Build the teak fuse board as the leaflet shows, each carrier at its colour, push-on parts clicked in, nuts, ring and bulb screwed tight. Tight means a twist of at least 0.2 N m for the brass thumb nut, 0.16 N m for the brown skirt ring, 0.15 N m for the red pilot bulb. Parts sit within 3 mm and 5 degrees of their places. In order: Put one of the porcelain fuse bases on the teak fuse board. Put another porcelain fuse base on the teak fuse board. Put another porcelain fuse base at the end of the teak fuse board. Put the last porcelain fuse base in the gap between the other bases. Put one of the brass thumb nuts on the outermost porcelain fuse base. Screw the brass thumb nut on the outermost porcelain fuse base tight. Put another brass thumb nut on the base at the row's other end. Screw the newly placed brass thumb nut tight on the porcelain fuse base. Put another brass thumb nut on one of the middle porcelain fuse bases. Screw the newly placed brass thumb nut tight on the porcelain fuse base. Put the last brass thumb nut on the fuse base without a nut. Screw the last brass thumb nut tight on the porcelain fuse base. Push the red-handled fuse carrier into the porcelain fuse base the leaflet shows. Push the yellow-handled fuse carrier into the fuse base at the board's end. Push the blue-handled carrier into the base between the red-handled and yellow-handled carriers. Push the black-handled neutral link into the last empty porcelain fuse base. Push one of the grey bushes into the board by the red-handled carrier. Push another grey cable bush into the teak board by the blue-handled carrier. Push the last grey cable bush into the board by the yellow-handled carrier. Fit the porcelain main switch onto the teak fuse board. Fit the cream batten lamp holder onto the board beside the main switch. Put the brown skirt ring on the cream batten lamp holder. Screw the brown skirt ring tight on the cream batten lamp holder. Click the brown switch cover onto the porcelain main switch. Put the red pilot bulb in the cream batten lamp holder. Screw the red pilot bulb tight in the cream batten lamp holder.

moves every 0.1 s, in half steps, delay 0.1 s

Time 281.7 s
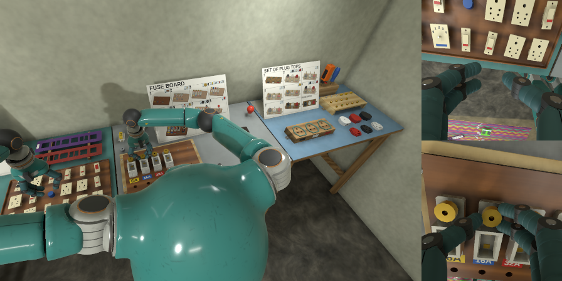C547 R429704405500600500585500553017t500480644i512517647m488513646e504644405 L367676344500600500590500543025t500522645i512479646m488479646e366603270

R500500500500472500500
R500500500500464500500
R500500500500466500500t500502501i500497501m500497501
R500502500500478500500m500502501
Rt500503501
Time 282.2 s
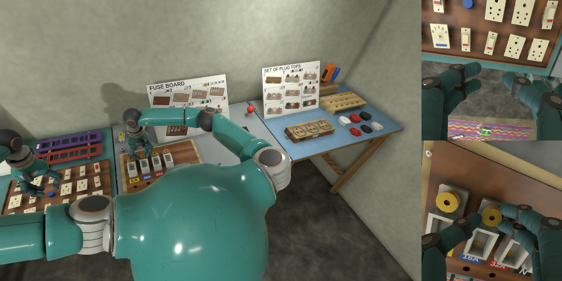C547 R429704405500600500568500573018t500480645i512516647m488514647e505643405 L367676344500600500590500543025t500522645i512479646m488479646e366603270

Rt500499500i500495500
Rt500510496i500492496m500490496
Rt500519492i500486494m500483494
R501502498500504500500t500515494i500489495m500487496
R501500498500516500500t500518493i500487495m500488496
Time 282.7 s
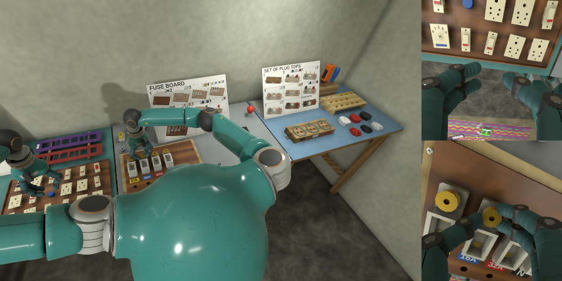C547 R429704405500600500568500573013t500482645i512514646m488512646e505643405 L367676344500600500590500543025t500522645i512479646m488479646e366603270

R500500500500530500500t500520490i500484493m500485494
R500500500500538500500t500523488i500482492m500483492
R500500500500538500500t500526486i500480490m500480490
R500500500500524500500t500528484i500477489m500478489
Rt500529483i500476488m500477488
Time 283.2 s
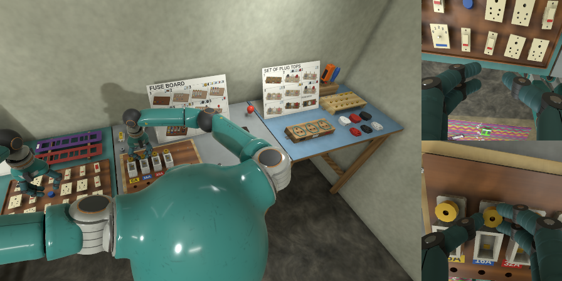C547 R429704405500600500586500552012t500484644i512513646m488512646e504644405 L367676344500600500590500543025t500522645i512479646m488479646e366603270

R502500501500502500500
Rt500529484
R502498501t500522489i500482492m500482492
Rt500508497i500493498m500494498
Rt500499500i500501500m500501500
R500498500t500498500i500502500m500502500
R500498500500498500500t500498500i500503500m500503500
R500498500500484500500
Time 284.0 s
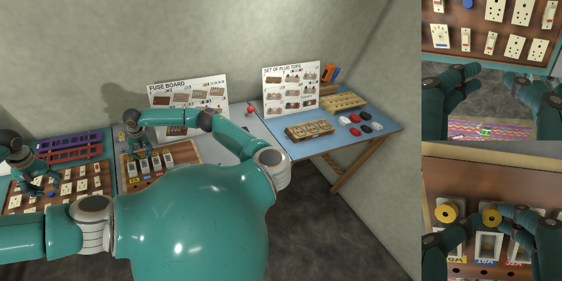C547 R429704405500600500586500551018t500480644i512516646m488514646e504644405 L367676344500600500590500543025t500522645i512479646m488479646e366603270

R500498500500468500500i500502500
R501500498500462500500
R501500498500464500500t500502501i500497501m500497501e502506501
R500502500500476500500t500503501
Rt500498500i500496500m500501500
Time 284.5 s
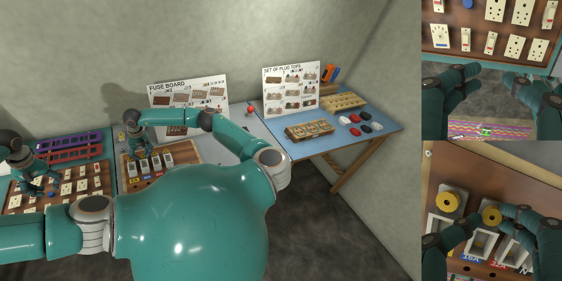C547 R430704405500600500569500573018t500480645i512516647m488515647e505644405 L367676344500600500590500543025t500522645i512479646m488479646e366604270

Rt500505498i500495498m500496498
R500502500t500518492i500486494m500486494
Rt500530485i500478489m500477489
R500500500500502500500t500531482i500475487m500476488
R499500502500516500500t500526487i500478490m500482492
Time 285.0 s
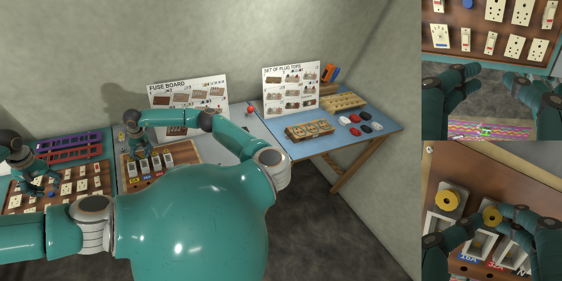C547 R430704405500600500568500573013t500483644i512515646m488511645e505644405 L367676344500600500590500543025t500522645i512479646m488479646e366603270

R499498502500532500500t500523489i500480491m500485494
R499498502500540500500t500526487i500478490m500483493
R499500502500538500500t500529485i500475488m500480490
R500500500499524502500t500530483m500478488
Rm500477488
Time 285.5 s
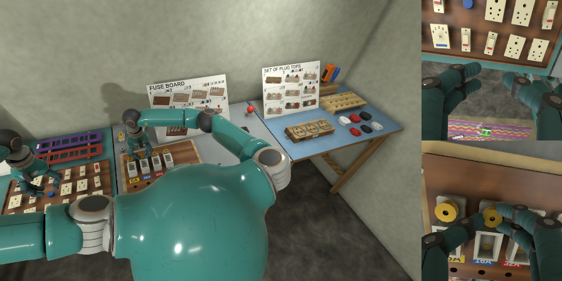C547 R429704405500600500586500552012t500483644i512513646m488512646e504644405 L367676344500600500590500543025t500522645i512479646m488479646e366603270

R500500500500502500500
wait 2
R502498501t500523489i500482492m500483492
Rt500508497i500493498m500494498
Rt500499500i500501500m500501500
R501498498500498500500t500498500i500502500m500502500
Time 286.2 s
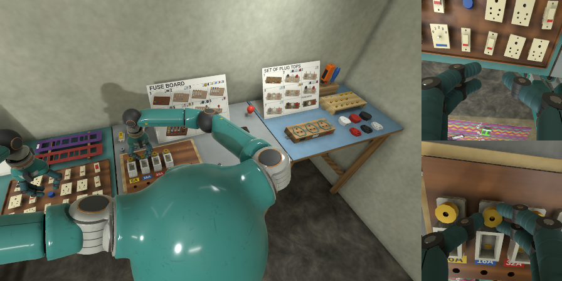C547 R429704405500600500586500550013t500482644i512514646m488512646e504644405 L367676344500600500590500543025t500522645i512479646m488479646e366603270

R501498498500486500500t500498500i500503500m500503500
R500500500500472500500
R500500500500464500500t500499500i500502500
R500500500500466500500t500498501i500496500m500497501
R500500500500478500500i500495500
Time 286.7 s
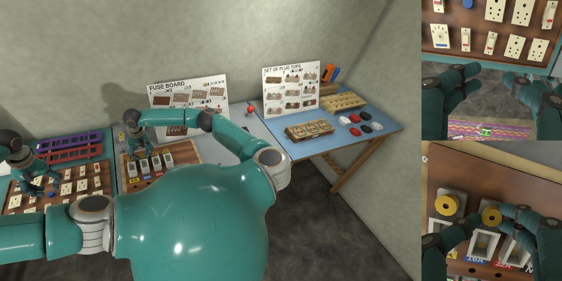C547 R430704405500600500572500569020t500479645i512517647m488515646e505644405 L367676344500600500590500543025t500522645i512479646m488479646e366603270

Rm500501500
Rt500506498i500496498m500496498
Rt500519493i500486494m500486494
Rt500530485i500477488m500477489
R500500500500504500500t500524489i500480491m500481492
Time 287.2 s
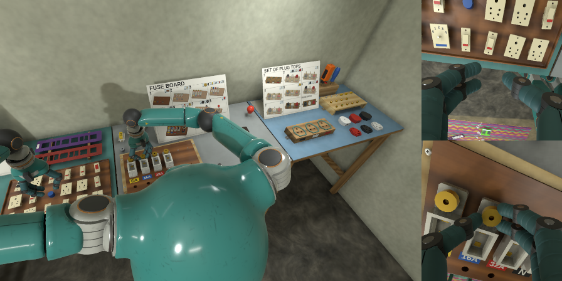C547 R430704405500600500570500572013t500482644i512514646m488511645e505644405 L367676344500600500590500543025t500522645i512479646m488479646e366603270

R500500500500518500500t500523489i500479490m500483492
R497500501500532500500t500526486i500476488m500482491
R497500501500538500500t500523489i500479490m500485493
R500500500500536500500t500526487i500477489m500482491
R500500500500524500500t500528485i500476488m500478489
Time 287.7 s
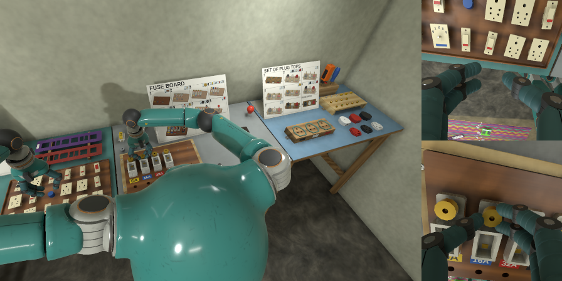C547 R429704405500600500586500552012t500483644i512513646m488511645e504644405 L367676344500600500590500543025t500522645i512479646m488479646e366603270

Rt500528484
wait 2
R501498498t500515494i500488495m500488495
Rt500500501i500499500m500499500
Rt500498500i500501500m500501500
R501498498499498502500t500498500i500502500m500502500
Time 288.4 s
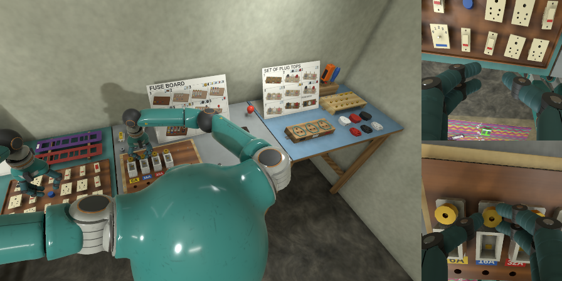C547 R429704405500600500588499548013t500482644i512513646m488512646e504644405 L367676344500600500590500543025t500522645i512479646m488479646e366603270

R501498498499484502500t500498499i500502499m500502499
R500500500500468500500
R500500500501462498500
R500500500500464500500t500501501i500501500m500499501
R500500500500476500500i500502501m500503502
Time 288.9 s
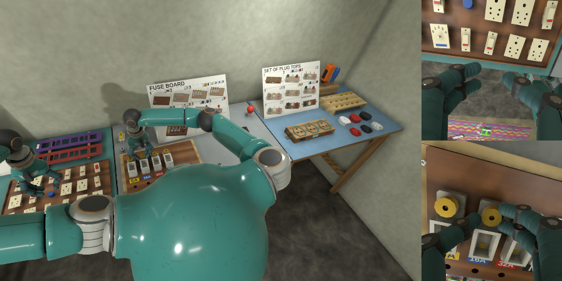C547 R430704405500600500577500564019t500479644i512516646m488514645e505643405 L367676344500600500590500543025t500522645i512479646m488479646e366603270

R500502500t500502501m500503501
Rt500503501
Rt500504500
Rt500505499i500496499m500495499
R502500501500504500500t500517492i500486495m500485495
R502500501500516500500t500528485i500477490m500476490
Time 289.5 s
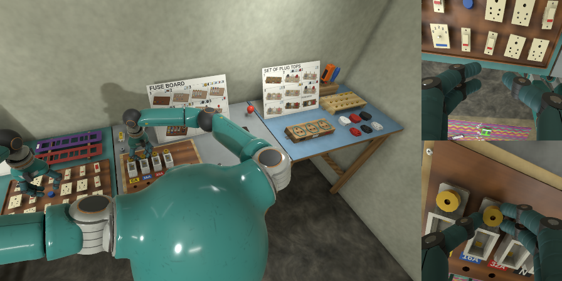C547 R429704405500600500570500571017t500482645i512517646m488516646e505643405 L367676344500600500590500543025t500522645i512479646m488479646e366603270

R499500502500530500500t500530482i500475488m500477489
R499500502500540500500t500531482i500474488
R501498503500538500500m500481491
R501498503500524500500t500530483
R502498501500510500500i500476489
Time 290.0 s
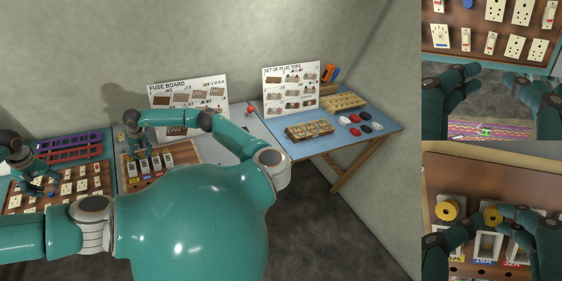C547 R429704405500600500587500550011t500484644i512514645m488511645e504644405 L367676344500600500590500543025t500522645i512479646m488479646e366603270

hold
Rm500479490
Rt500524488i500482492m500484493
R502498501t500508497i500494498m500494498
Rt500499500i500501500m500501500
Rt500498500i500502500m500502500
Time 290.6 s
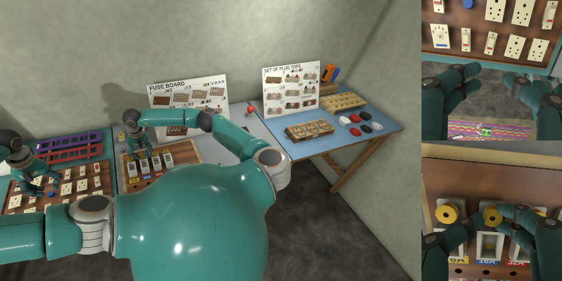C547 R429704405500600500588500548014t500482645i512515646m488512646e504644405 L367676344500600500590500543025t500522645i512479646m488479646e366603270

R500498500500498500500t500498500i500503500m500503500
R500498500500484500500
R500500500500468500500m500502500
R500500500500462500500t500500499
R500500500500462500500t500498501i500497501m500502501
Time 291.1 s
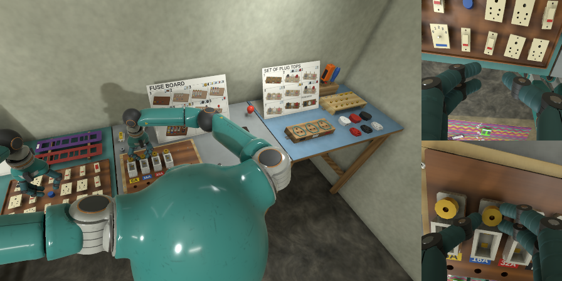C547 R429704405500600500577500564019t500480645i512518646m488515646e504643405 L367676344500600500590500543025t500522645i512479646m488479646e366603270

R500500500500476500500m500502501e502506501
R500502500t500498501i500496500
Ri500494499
Rt500512496i500490496m500491497
Rt500525489i500481491m500482492
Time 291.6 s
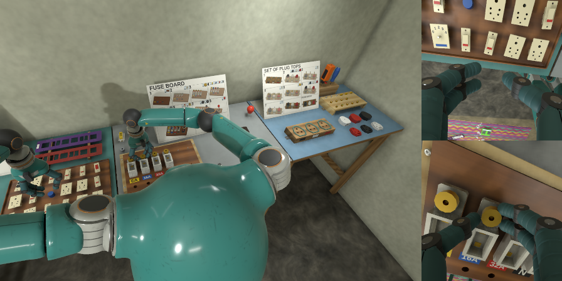C547 R430704405500600500570500571018t500479645i512515647m488515646e505644405 L367676344500600500590500543025t500522645i512479646m488479646e366603270

R501500498500502500500t500533482i500474487m500475488
R500500500500516500500t500525487i500478489m500483492
R499498502500532500500t500520491i500480491m500489496
R497498501500540500500t500523489i500478489m500489495
R499498502500538500500t500526487i500475488m500485494
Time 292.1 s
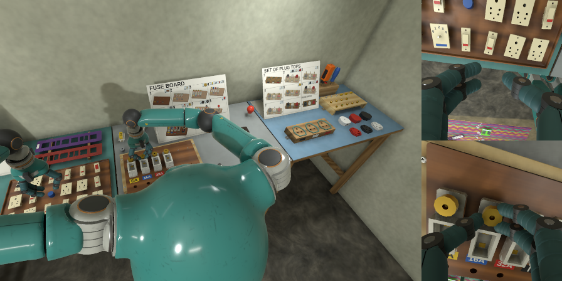C547 R430704405500600500580500560013t500483644i512514646m488510644e504644405 L367676344500600500590500543025t500522645i512479646m488479646e366603270

R500498500499524502500t500529484i500474486m500481491
Rt500528484i500475487
Rm500480490
hold
Rt500522489i500481491m500485493
Rt500508497i500493497m500495498
Rt500499500i500501500m500501500
Rt500498500i500502500m500502500
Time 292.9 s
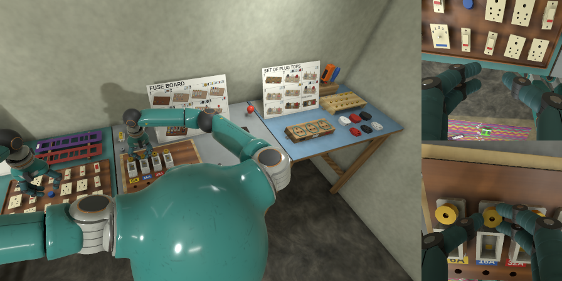C547 R429704405500600500588500548013t500482644i512513646m488512645e505645405 L367676344500600500590500543025t500522645i512479646m488479646e366603270

R501498498500498500500t500498500i500502500m500502500
R500498500500484500500
R500498500500468500500m500501500
R500500500500462500500i500500499
R500500500500464500500t500501501i500501500m500503501
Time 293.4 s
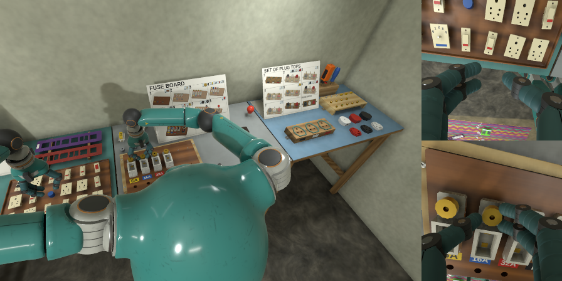C547 R429704405500600500579500561019t500480644i512517646m488515645e505644405 L367676344500600500590500543025t500522645i512479646m488479646e366603270

R500502500500476500500t500502501
hold
Rt500504501
Rt500506498i500495499m500496499
Rt500518492i500485495m500486495
R502500501500504500500t500528484i500476490m500478490
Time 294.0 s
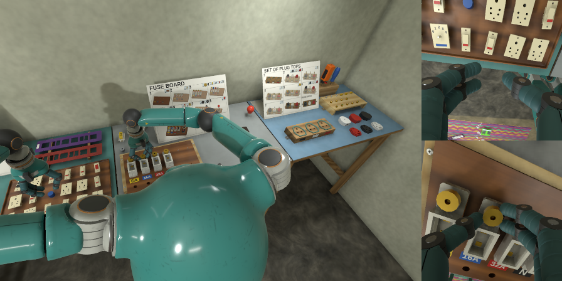C547 R429704405499600500570500572018t500482646i512518646m488517646e505644405 L367676344500600500590500543025t500522645i512479646m488479646e366603270

R501500503500516500500t500530482i500475488m500478489
R501500503500532500500t500528485i500475489m500483493
R499498504500540500500t500530483i500473487m500483493
R499498504500538500500
R500498504500526500500
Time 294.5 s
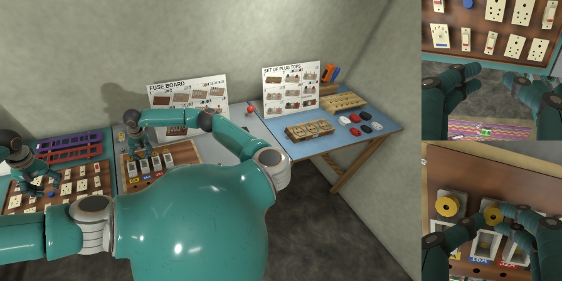C547 R429704405500600500584500555011t500484644i512516646m488511644e504644405 L367676344500600500590500543025t500522645i512479646m488479646e366603270

Rm500482492
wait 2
Rt500516493i500486495m500490496
Rt500501500i500499500m500499500
R500498504t500499500i500501500m500501500
R500498506500498500500t500498500i500503500m500503500
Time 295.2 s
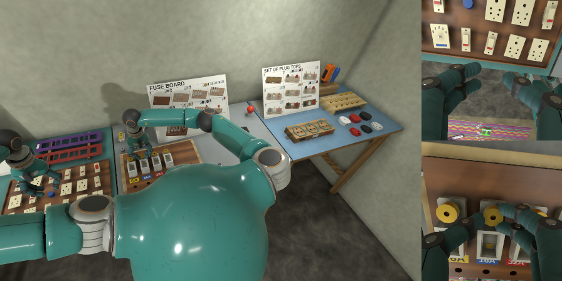C547 R429704405500600500587500548013t500483645i512516646m488512645e504644405 L367676344500600500590500543025t500522645i512479646m488479646e366603270

R499498504500480500500t500499499i500503500m500503500
R499500504502462501500
R499500502502452501500t500500499
R500500500500454500500t500498501i500496500m500503501
R501500498498470499500
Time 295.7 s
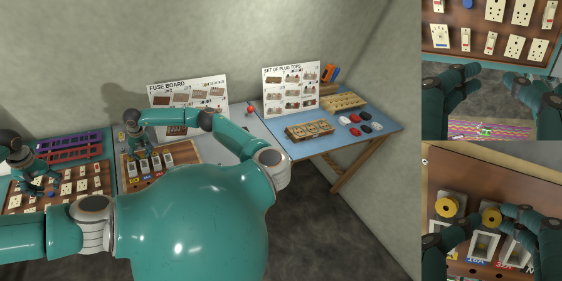C547 R429704406500600500571500570021t500479645i512519646m488516645e504643405 L367676344500600500590500543025t500522645i512479646m488479646e366603270

R500502500t500498501i500495500
Ri500495500
Rt500507498i500496498m500496499
Rt500520492i500487494m500486495
R499500497500504500500t500530485i500478489m500477490
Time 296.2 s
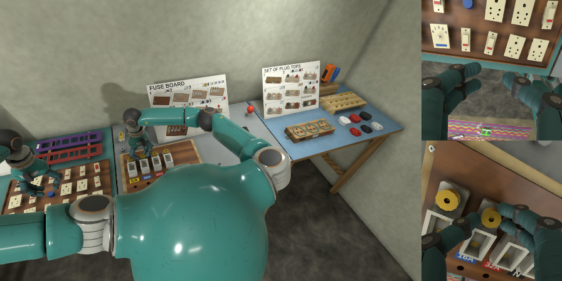C547 R429704406500600500565500576020t500479645i512514647m488517646e504643405 L367676344500600500590500543025t500522645i512479646m488479646e366603270

R500500500500516500500t500524489i500481491m500483493
R500498500500530500500t500521490m500484494
R500498500500538500500t500524488i500480491m500482492
R502500501500540500500t500527485i500478489m500479490e501510498
R503500499500540500500t500528485i500477489m500477489
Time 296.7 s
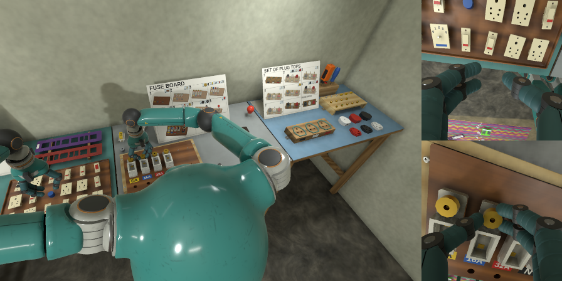C547 R429704406500600500577500563014t500483644i512513645m488515646e504643405 L367676344500600500590500543025t500522645i512479646m488479646e366603270

R501498496500538500500i500480490
R501498496500524500500m500476488
hold
R501498496500502500500
hold
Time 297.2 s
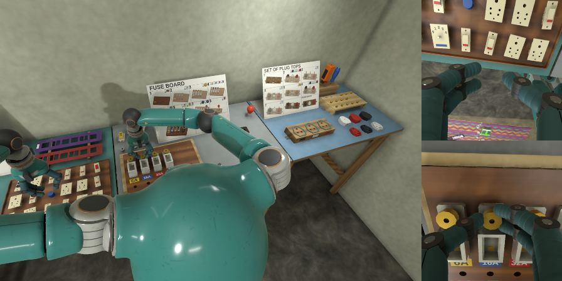C547 R429704406500600500591500542012t500483644i512510645m488515645e504645405 L367676344500600500590500543025t500522645i512479646m488479646e366603270

hold
Rt500522490i500486494m500481492
R501496496t500508497i500495498m500493498
Rt500499500i500501500m500501500
R504498495500496500500t500498500i500502500m500502500
R504498495500480500500
R501500496500464500500
R501500498500454500500i500499499
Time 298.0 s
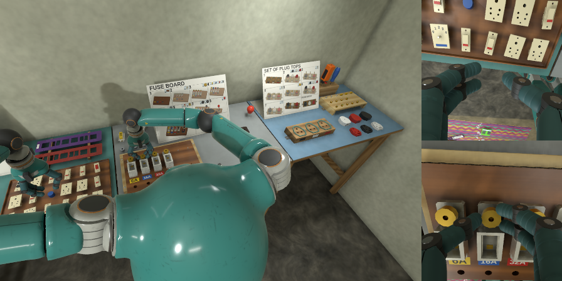C547 R430704406500600500588500547018t500480644i512513646m488517646e504644405 L367676344500600500590500543025t500522645i512479646m488479646e366603270

R501500498500452500500
R500500500500452500500i500497499
R500500500500456500500t500498501i500501501m500498501
R500500500500472500500i500502501m500497501
Rm500496501
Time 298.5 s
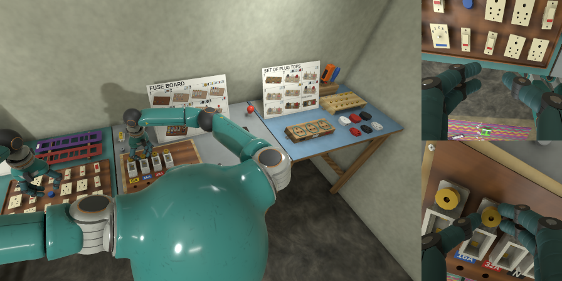C547 R429704406499600501559500580020t500479645i512516646m488517646e505643406 L367676344500600500590500543025t500522645i512479646m488479646e366603270

R503502497i500501500m500495500
Rm500494500
Rt500506499i500495499m500495498
R502502494498502499500t500519492i500485494m500486493
R502502494498516499500t500530485i500477490m500477488
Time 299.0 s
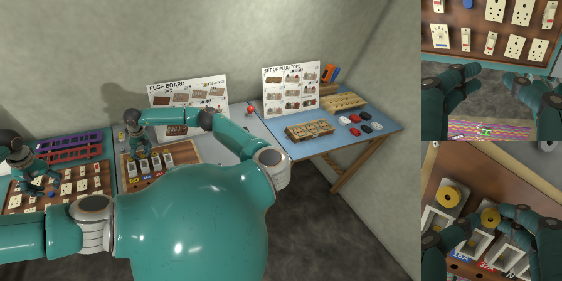C547 R429704406499600500558500581017t500480645i512515646m488513647e505643406 L367676344500600500590500543025t500522645i512479646m488479646e366603270

R501502496500534500500t500531483i500477489m500475487
R501500498500542500500i500477489m500474486
R503500499500544500500
R503500499500546500500
R501500498500544500500
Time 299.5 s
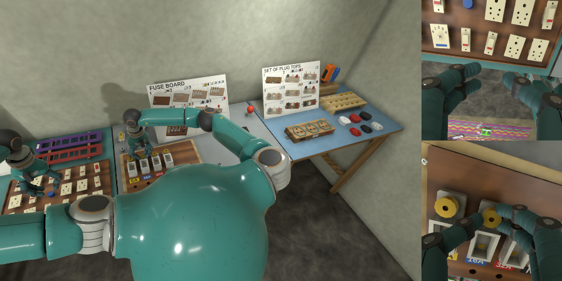C547 R429704406500600500582500557013t500482644i512512645m488512646e505644405 L367676344500600500590500543025t500522645i512479646m488479646e366603270

R501500498500528500500
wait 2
Rt500523489i500483493m500480491
R501498498t500508497i500494498m500493497
Rt500499500i500501500m500501500
R501496498t500498500i500502500m500502500
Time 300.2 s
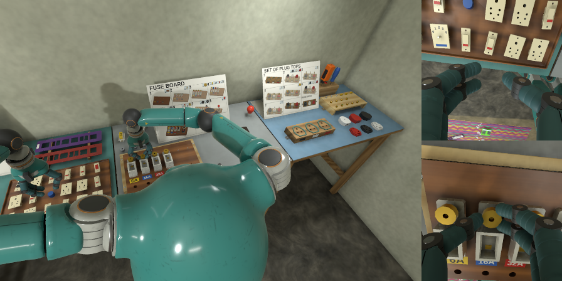C547 R429704406500600501588500548015t500481644i512513646m488513646e504644405 L367676344500600500590500543025t500522645i512479646m488479646e366603270

R501482498t500498500i500502500m500502500
R506464500t500501499i500499499m500499499
R531456507500504500500t500496500i500505500m500506500e531488520
R565460516i500507500m500509500
R596474523498504499500t500497501i500508501
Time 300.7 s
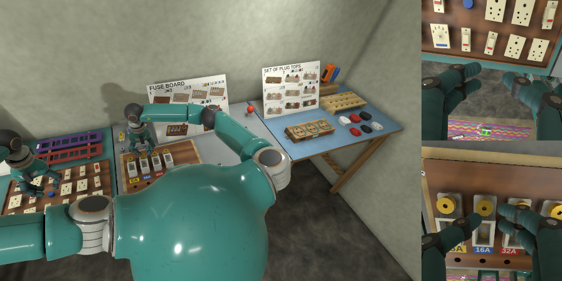C547 R436696407500600501589500546024t500477644i512518646m488519646e511641410 L367676344500600500590500543025t500522645i512479646m488479646e366603270

R615484528t500498501
R623494531498504499500
R623498531
R626502530499504497500i500501500
R626502530499504497500
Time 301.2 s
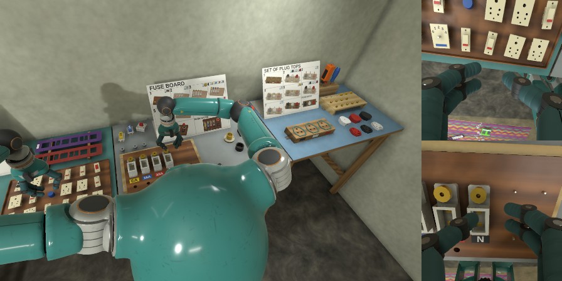C547 R468694415500600500590500543031t500475645i512523646m488524646e543642419 L367676344500600500590500543025t500522645i512479646m488479646e366603270

R624502529498504499500
R624502529498504499500
R623502531
R623502531501502498500
R624502529499504497500
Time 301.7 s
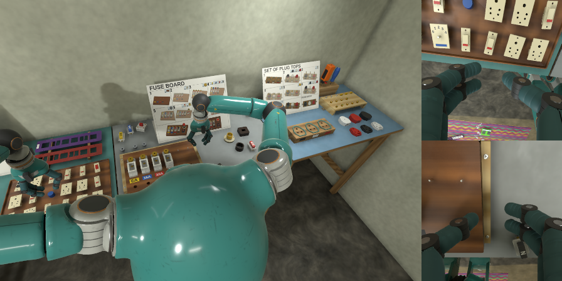C547 R501694423500600500591500540031t500475645i512524646m488524646e576639415 L367676344500600500590500543025t500522645i512479646m488479646e366603270

R624502529498504499500
R625502532500504500500
R626502530
R624502529500504500500
R623504531498504499500
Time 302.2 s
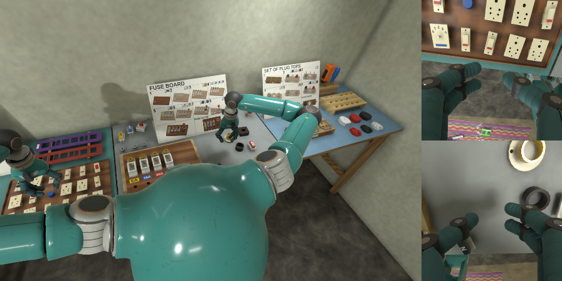C547 R531695430500600500593500538031t500475645i512524646m488524646e598633403 L367676344500600500590500543025t500522645i512479646m488479646e366603270

R617504529501504498500
R610506526501504498500
R590510523
R567512516
R541512511
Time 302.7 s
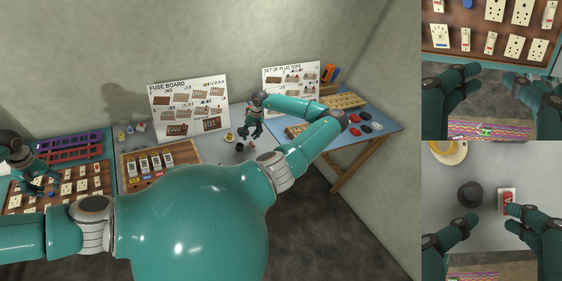C547 R559697437500600500594500535031t500475645i512524646m488524646e613624388 L367676344500600500590500543025t500522645i512479646m488479646e366603270

R523510507
R510508502
hold
hold
hold
R500508500
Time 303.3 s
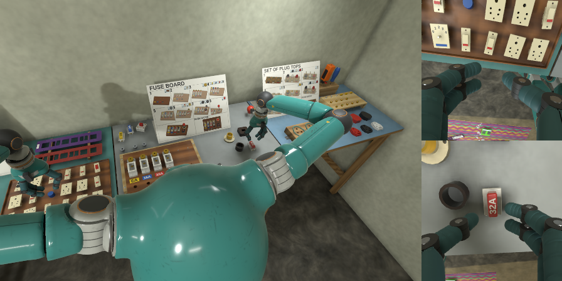C547 R564699438500600500594500535031t500475645i512524646m488524646e615623386 L367676344500600500590500543025t500522645i512479646m488479646e366603270

R500518500
R503530499500502500500
R503538499
R503540499
R500532500
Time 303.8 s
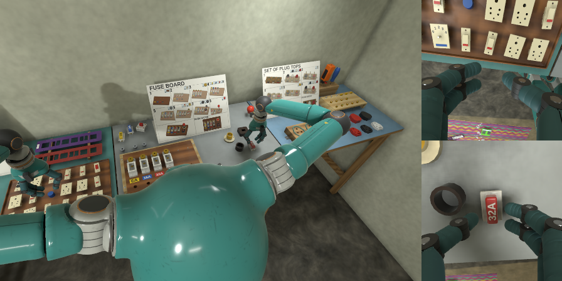C547 R564706438500600500594500534031t500475645i512524646m488524646e614626387 L367676344500600500590500543025t500522645i512479646m488479646e366603270

R500522500
R500514500
hold
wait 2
R500500500t500504500i500495500m500495500
R499502502
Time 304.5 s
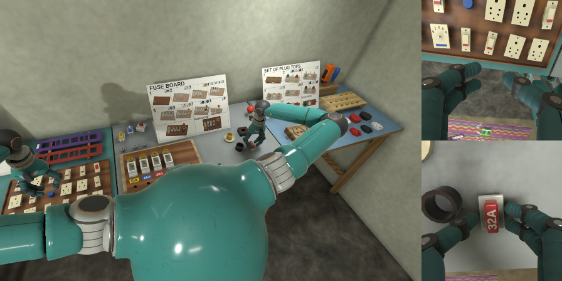C547 R564710438500600500594500534031t500475645i512524646m488524646e614628387 L367676344500600500590500543025t500522645i512479646m488479646e366603270

Rt500504500
Rt500504500i500495500m500495500
Rt500504500i500495500m500495500
Rt500504500m500495500
Rt500504500i500495500m500495500
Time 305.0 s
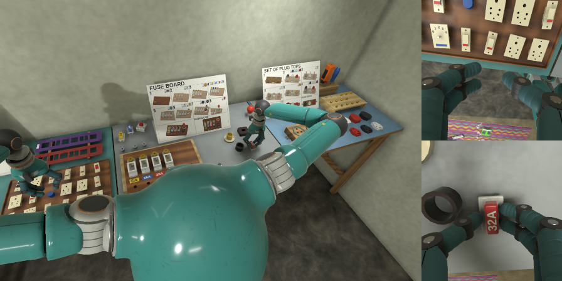C547 R564710438500600500594500534018t500481645i512517646m488517647e614629388 L367676344500600500590500543025t500522645i512479646m488479646e366603270

Rt500504500i500495500m500495500
Rt500499500i500495500m500499500
Rt500511495i500492496m500491496
R498502499t500524488i500483491m500482491
Rt500533480i500476487m500475487
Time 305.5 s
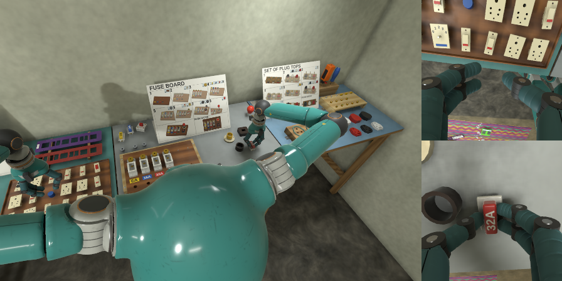C547 R564710438500600500594500534011t500484645i512512646m488513646e614629388 L367676344500600500590500543025t500522645i512479646m488479646e366603270

Rt500531482
hold
hold
R498484499
R493466497
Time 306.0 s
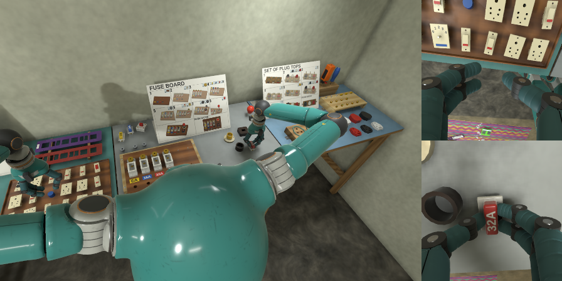C547 R564710438500600500594500534009t500486644i512512646m488512646e614628387 L367676344500600500590500543025t500522645i512479646m488479646e366603270

R466456489
R434458477
R406466471
R389474465
R382482462e447528557
